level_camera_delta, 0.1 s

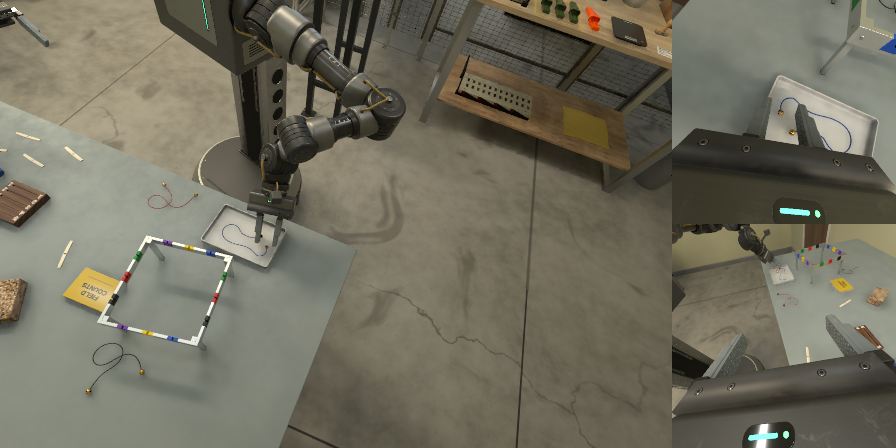R -667 561 739, 77 42 -48, -48 -11 -87, 110. L -68 774 395, -10 73 -68, -99 0 15, 34. Base. Camera 1636, 12 85 50, 99 -14 0

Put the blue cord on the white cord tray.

R500500501 L503459519500500500516 B500500500
